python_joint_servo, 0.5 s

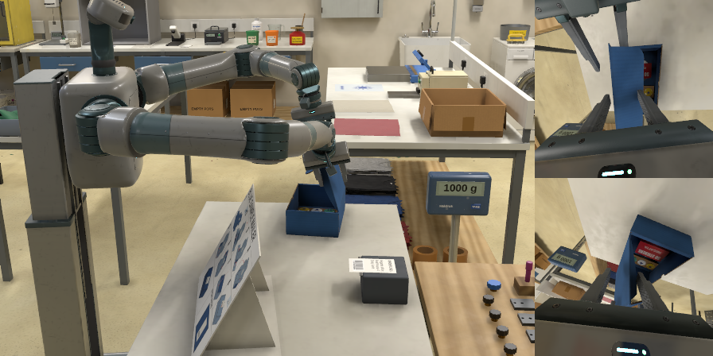R joints 93 29 -103 95 -86 35 -21, 695 34 972, 25 64 -73, -97 15 -21, 60. L joints 99 30 -95 97 87 -82 -32, 676 118 1017, 20 -4 -98, -97 16 -20, 63. Torso joints 705. Base. Camera 379 -1802 1617, 6 94 -33, 100 -7 -2
right.servo_j([1.617, 0.502, -1.798, 1.661, -1.505, 0.608, -0.373])
right.gripper.move(0.060)
left.servo_j([1.724, 0.517, -1.656, 1.685, 1.526, -1.432, -0.556])
left.gripper.move(0.063)
torso.move(0.705)
base.move(0.000, 0.000, 0.000)

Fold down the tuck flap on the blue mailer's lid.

right.servo_j([1.671, 0.509, -1.845, 1.705, -1.588, 0.648, -0.222])
left.servo_j([1.723, 0.516, -1.657, 1.684, 1.520, -1.429, -0.554])
